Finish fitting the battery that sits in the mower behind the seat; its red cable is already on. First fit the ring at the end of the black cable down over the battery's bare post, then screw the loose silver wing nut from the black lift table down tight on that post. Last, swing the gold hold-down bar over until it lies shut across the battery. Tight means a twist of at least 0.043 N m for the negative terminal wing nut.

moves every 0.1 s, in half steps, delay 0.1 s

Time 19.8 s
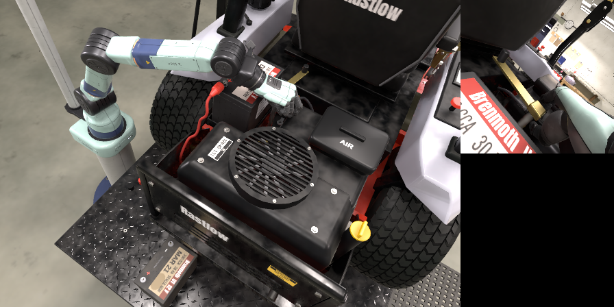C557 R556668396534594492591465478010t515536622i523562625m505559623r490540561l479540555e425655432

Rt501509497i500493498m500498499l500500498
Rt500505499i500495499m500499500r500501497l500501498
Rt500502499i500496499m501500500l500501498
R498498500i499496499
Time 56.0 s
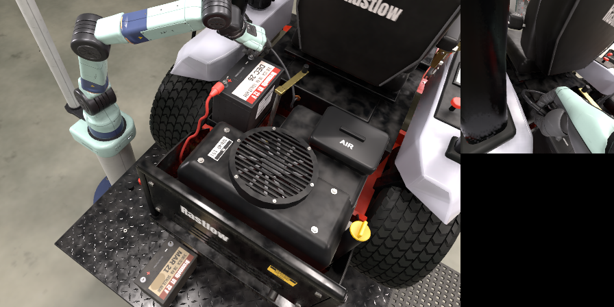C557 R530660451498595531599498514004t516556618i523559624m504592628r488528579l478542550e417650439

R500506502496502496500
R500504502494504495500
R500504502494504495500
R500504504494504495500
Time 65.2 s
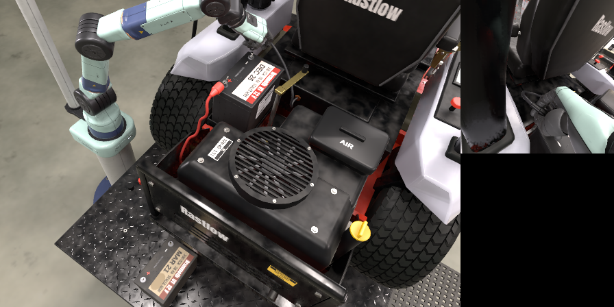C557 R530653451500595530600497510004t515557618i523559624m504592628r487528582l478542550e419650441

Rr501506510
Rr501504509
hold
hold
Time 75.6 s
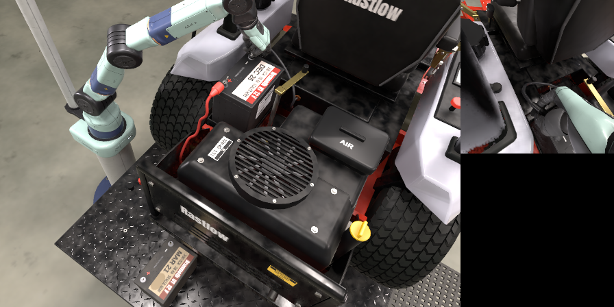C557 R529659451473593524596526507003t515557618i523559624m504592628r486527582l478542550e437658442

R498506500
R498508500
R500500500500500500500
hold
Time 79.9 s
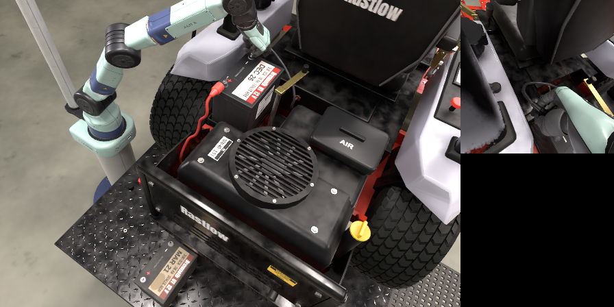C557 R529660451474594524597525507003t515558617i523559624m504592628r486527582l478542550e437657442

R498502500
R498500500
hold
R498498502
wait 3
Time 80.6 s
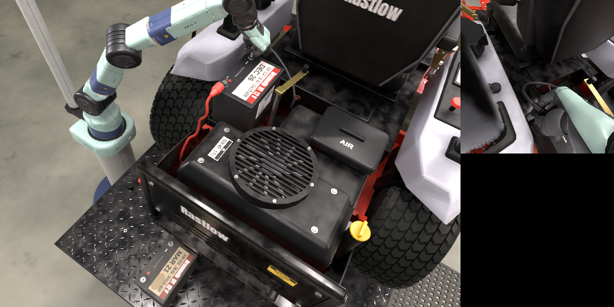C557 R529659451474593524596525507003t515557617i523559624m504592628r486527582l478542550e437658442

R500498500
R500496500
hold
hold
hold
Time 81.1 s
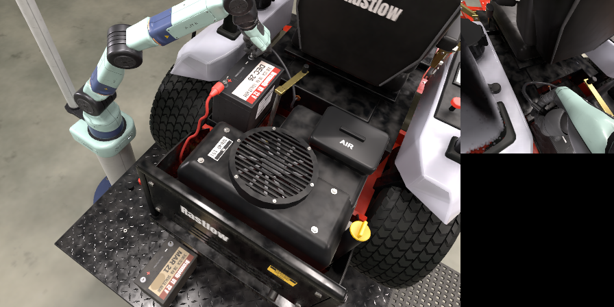C557 R530659451473593525596526507003t515557617i523559624m504592628r486527583l478542550e438658442

hold
Rt503509495i498490497
R500500500t500499500i500500501
R502500500i501501501m500498500
R504500500i501500500m500495500
R506500501m500492500
R506500501t500499499i500500499m501491499r500500499
R508500501t500479504i499505499m502492498r502505491l500499504
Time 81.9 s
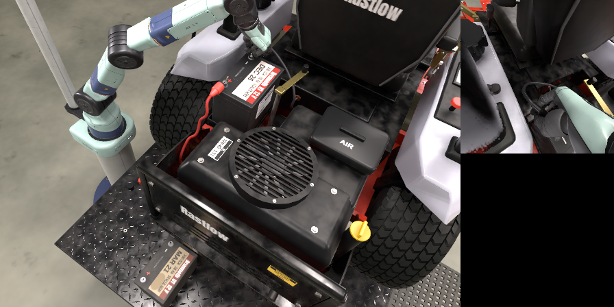C557 R530659451474593525596525508004t515554618i524561625m504586628r486528583l478542550e439659442

R508498501t500474505m502493499r502506490
R508498501t500477504m501493499r502507490l500499504
R508500501t500490502i500501501m500492500r502505495l501499504
R508500501t500497501i500501501m500492499r501505496l501499504
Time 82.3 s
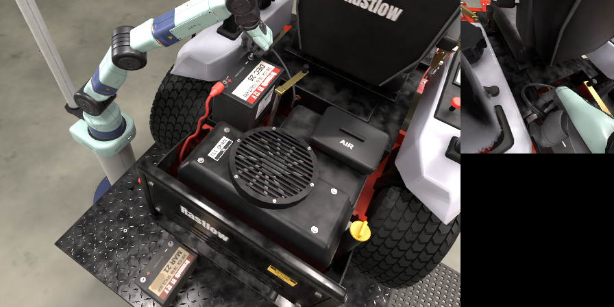C557 R531659451474593525596525508026t515530623i523566624m506576626r489534571l478541554e441660443

R508500501t500499501m501492500r501502499l501499503
R506488503496498496500r501501499l500499503
R504478502495498491500t501499501m500497500r501501499
R502458502489496485500
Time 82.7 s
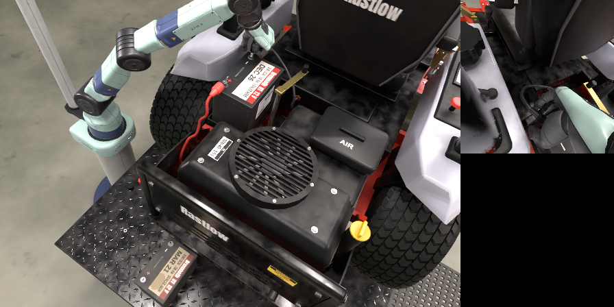C557 R533658451475594524597524508024t514528624i523567625m507567626r490537569l479539559e444661444

R500444500486494479500r500502498
R493438493484494476500
R480438480484494476500
R465450467486494481500
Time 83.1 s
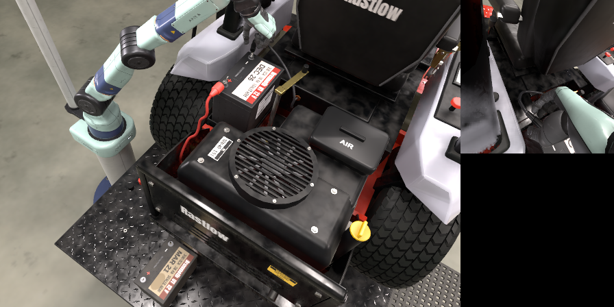C557 R533649450486598515599513509024t515527625i523567625m506567626r490539567l479539560e444661447

R454462456489496485500
R448470449491496487500
R448472449493496489500
R454476454493498489500
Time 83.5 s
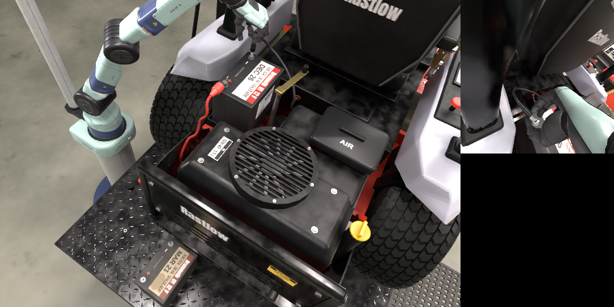C557 R525642442495600508599504512024t515527625i523567625m506567626r490540567l479539560e430654443

R461480462495498491500
R474488476
hold
hold
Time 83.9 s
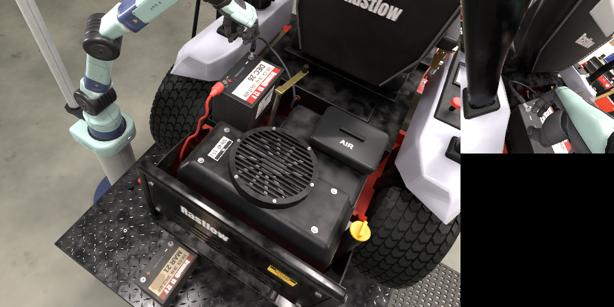C557 R519639436499600505599500513024t515527625i523567625m506567626r490540567l479539560e423651442

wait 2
R500500500t500498500i501502501m500500499
Rt499490501i499512502m500492494
Rt500477502i497525502m499479476
Rt500468499i494532498m500478460
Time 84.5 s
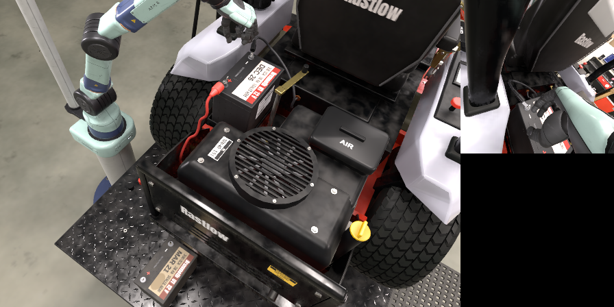C557 R519639436499600505599500513031t515522625i523574627m506562622r490540567l479539560e423651442

Rt501470497i495527496m500487459
Ri494515496m501499476
Rm501500489
hold
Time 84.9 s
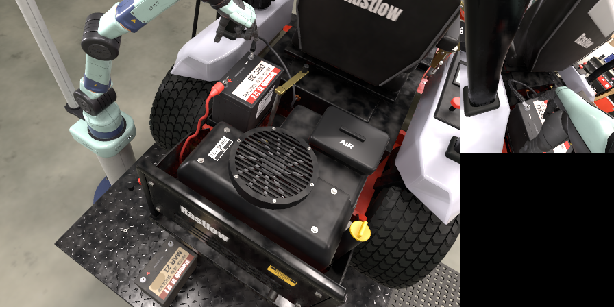C557 R519639436499600505599500513071t515489623i516606624m506544578r490540567l479539560e423651442

Rm500499497
R487500491500502500500t499515501i500489502
R466500475498506500500t499516501
R438500454498510500500t500514499i500487501
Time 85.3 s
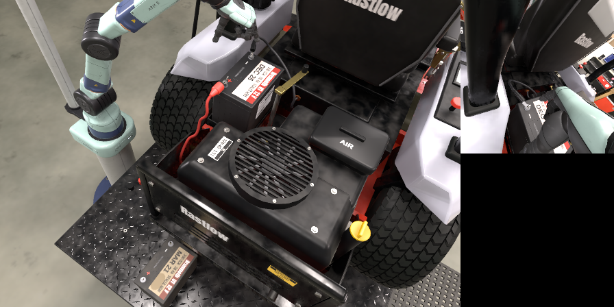C557 R518639435499600505599500512061t515496624i515599625m506543574r490540567l479539560e420650442

R417500438496512500500t500509493i500489493
R402502427496514500500t501511485i500489489
R396502424496514500500t501510485i501489483
R397504422498516500500t501511489i501490488
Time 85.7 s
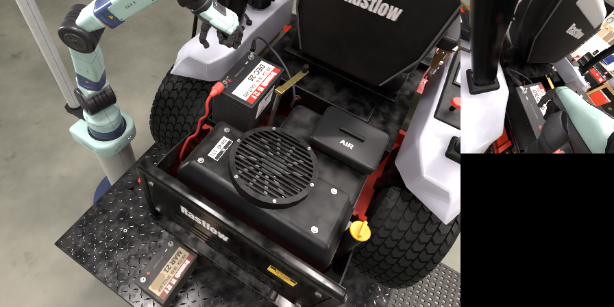C557 R503639424500600503600500505036t516512614i515583617m506543574r490540567l479539560e404645447

R397506422498516500500t501511495i502490493
R396510424498516502500t501508498i502490499
R396516424496518502500t501503499i501495500
R400526425496518502500i500495500
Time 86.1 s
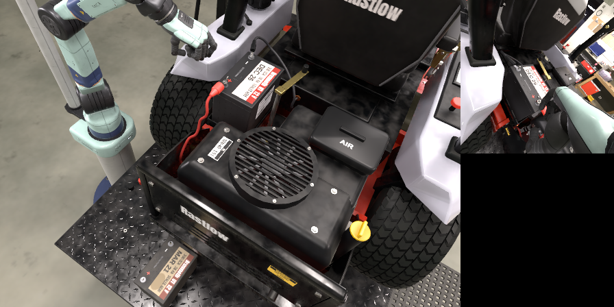C557 R485640411500600502600500495018t517523607i517570608m506543574r490540567l479539560e394643456

R400536425498520500500t500499500i500497500
R404544427498520500500t500502500
R406552429498522502500t500504500
R410562433498522502500t500503500
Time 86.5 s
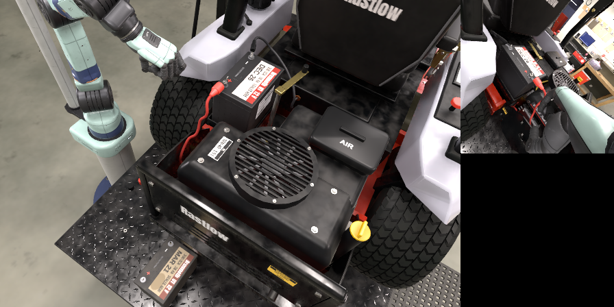C557 R468647398501600500599499483016t517524607i517567608m506543574r490540567l479539560e390643466

R414572434500524502500t500503499i501495498m500500499r500501499l500500499
R417578438500524500500t500502500i500499500m500500501l501500500
R421582441500524500500t500503499i500496499m500500499r500501499l500500499
R423586443498524502500t500500501i499502501m500500501l500500501
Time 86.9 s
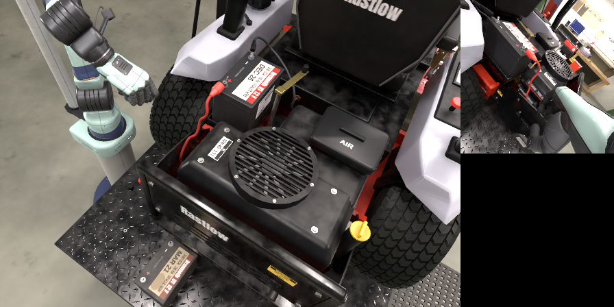C557 R453659386501600500595500469011t517528606i518564607m506543574r490540566l479539559e389643473

R427590445498526502500
R429596447500526502500r500500501
R434600450500526500500i500501500e511502513
R438604452500524500500
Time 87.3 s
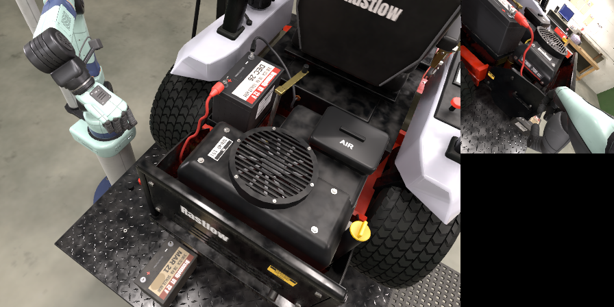C557 R440676377500600500589500455012t517528607i517566608m506543574r490541566l479539560e390643476

R446608457498526500500
R451612461498526502500
R457616468498526502500
R463620470500524502500
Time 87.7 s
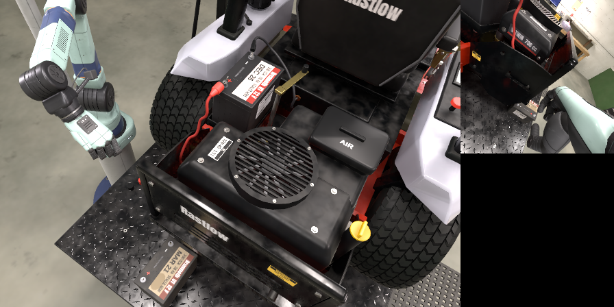C557 R430695369500600500581500442012t517528607i517566608m506543574r490541566l479539560e391643477

R468622475500524500500
R476624480500524500500
R481626484498524500500
R487628489498524500500
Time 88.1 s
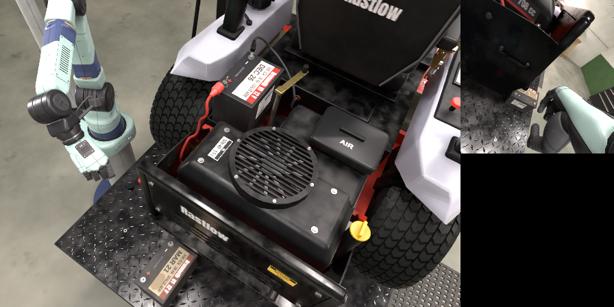C557 R425716365500600500572500430012t517528607i517566608m506543574r490541566l479539560e391643473

R489628491498524500500
R491628491500522502500
R491628491500522502500
R493630491500522500500
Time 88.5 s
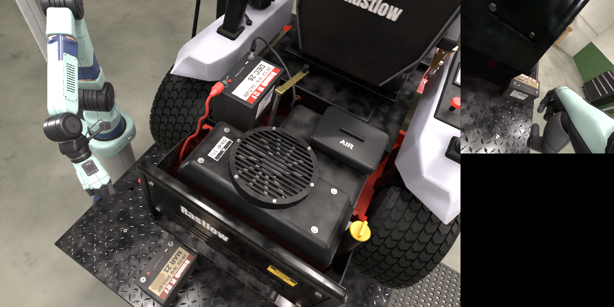C557 R423739363500600500561500421012t517528607i517566608m506543574r490541566l479539560e391643465

R491630491498524500500
R493626491498522500500
R493618491498522500500e479514398
R491610493500520502500
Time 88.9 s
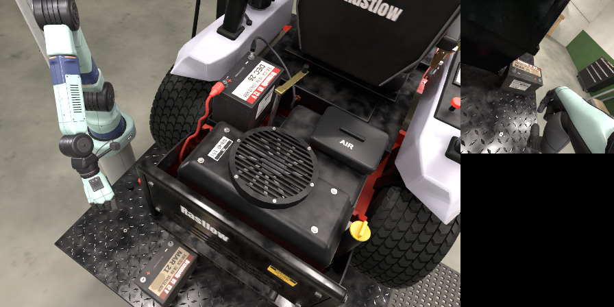C557 R422762361500600500550500413012t517528607i517566608m506543574r490541566l479539560e390644448

R490590495500516502500
R494570497500512502500
R496550498500510500500
R500528496
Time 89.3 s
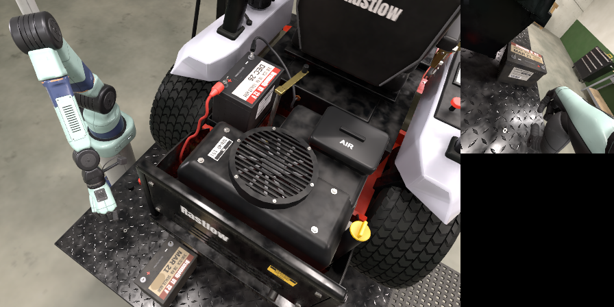C557 R420777361499600500542501409012t517528607i517566608m506543574r490541566l479539560e375650432

R500512498
hold
hold
hold
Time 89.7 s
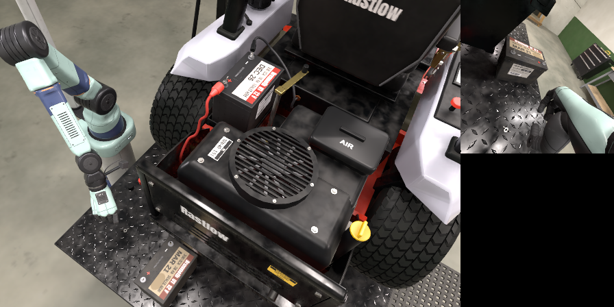C557 R420780360499600500540500408012t517528607i517566608m506543574r490541566l479539560e372651429

R500524500500502500500
R500550502500504500500
R500578502500508498500
R504592502498508498500
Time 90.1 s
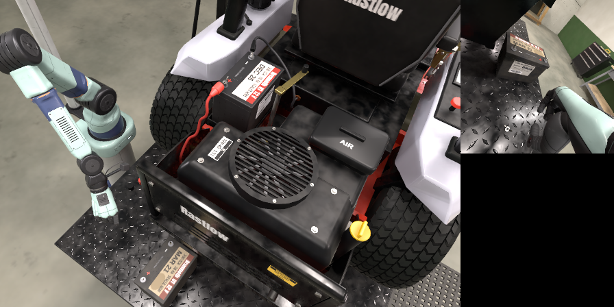C557 R420787361499600500538501407012t517528607i517566608m506543574r490541566l479539560e364658421

R504602502498508500500
R504606502498506500500e436620392
R502606502500504500500e447622403
R500600502e455620418
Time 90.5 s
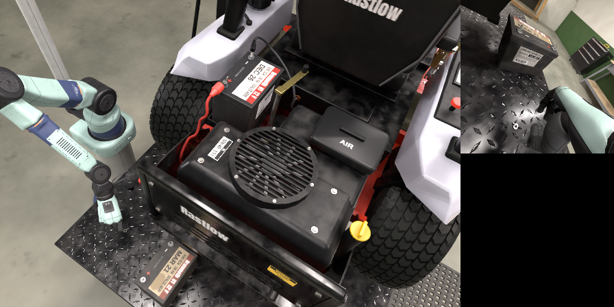C557 R420805361500600500534500406012t517528607i517566608m506543574r490541566l479539560e352678401

R500586502500502500500e470602437
R500568500e480580454
R500542500
R500520500
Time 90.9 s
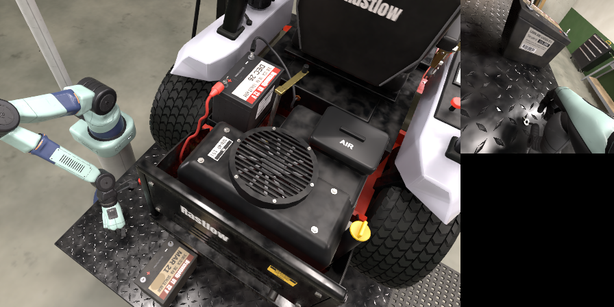C557 R420818361500600500533500406012t517528607i517566608m506543574r490541566l479539560e347693392

hold
hold
hold
R500512500
R500526498
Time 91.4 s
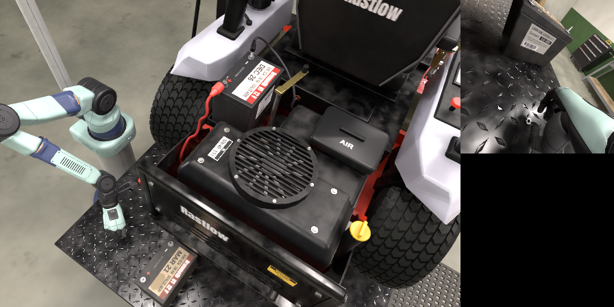C557 R420819361500600500533500406012t517528607i517566608m506543574r490541566l479539560e347694392

R500536498
R500538498
R500534500
R500530500e493536487
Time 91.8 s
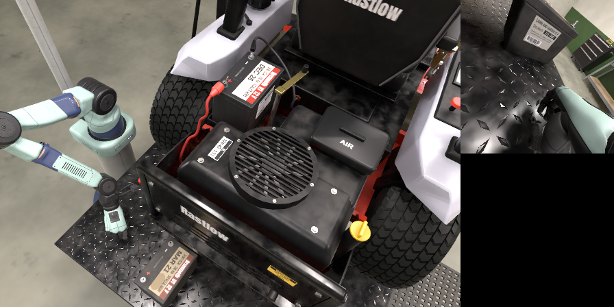C557 R420825361500600500533500406012t517528607i517566608m506543574r490541566l479539560e347701388

R500518500e493526491
hold
hold
hold
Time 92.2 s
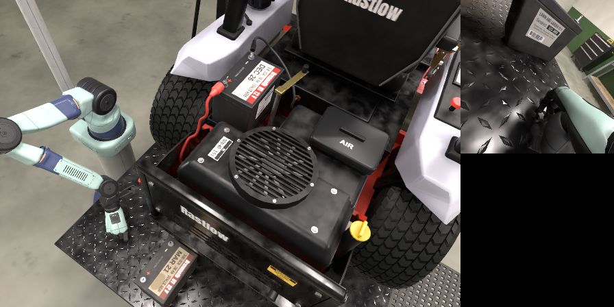C557 R420828361500600500533500406012t517528607i517566608m506543574r490541566l479539560e346704388

R500500500t500505500i500495500
hold
Ri500495500
Ri501495500
Ri501495500
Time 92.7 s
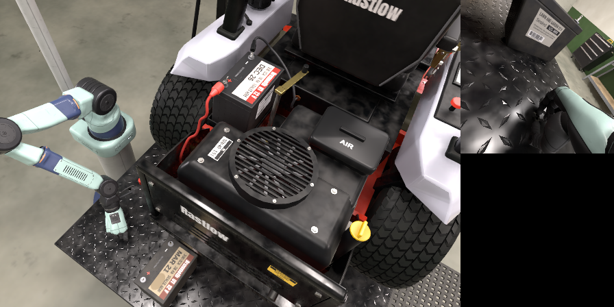C557 R420828361500600500533500406004t517533607i518561608m506543574r490541566l479539560e346704388

Rt501498500i501494500
Rt500496500i500494500
Rt500497499i500494499
Rt500502499i500499499l500500499
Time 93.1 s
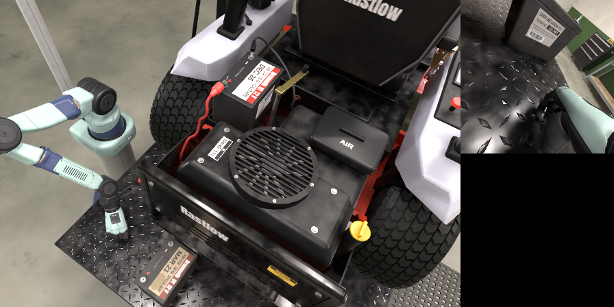C557 R420828361500600500533500406004t517530607i519554608m506543574r490541566l479539560e346704388

R500502500t500506498i500498498m500500498r500500498l500500498
Rt501507498i501497497m500500497r500500497l501500497
R500504500i501495497
Rt500504498m500500497r500500497l501501497
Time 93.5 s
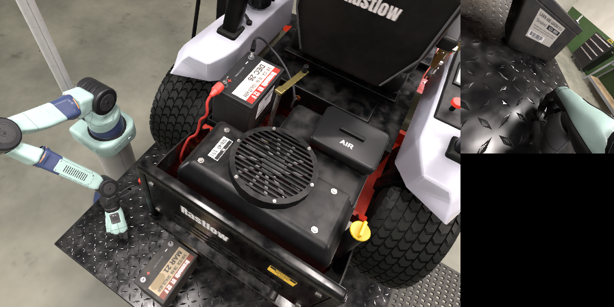C557 R420828361500600500533500406001t518533607i519556608m506543571r491540564l479539557e346704388

Rm500500497r500500497
Rm500500497l500500498
Rm500500497r499500497l500500498
hold
Rm500500497r500500497l500501498
hold
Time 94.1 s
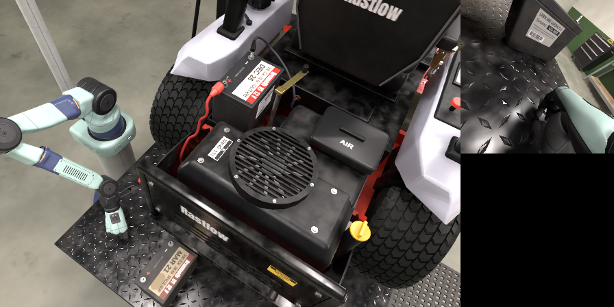C557 R420828361500600500533500406002t518533607i518556608m506543566r490540559l479540553e346704388

Rm500500497r500501498l500501498
R500492500
R500470500500502500500
R500436500m500501499r500501499l500501499e511430529
R500404498e520394550
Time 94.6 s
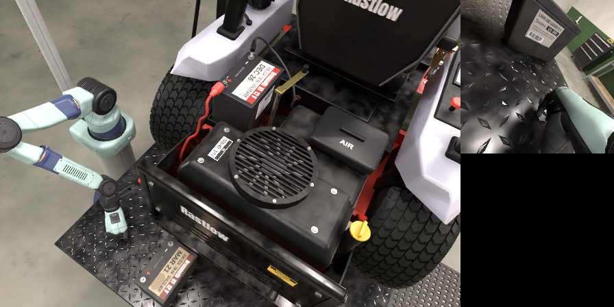C557 R420825361500600500533500406001t518533607i518556608m506543564r490541557l478541552e347699390

R500382498e528368571
R502372500500496500500m500501499r499501499e542354592
R504368504500492500500e554348611
R506366505500488500500e571350629
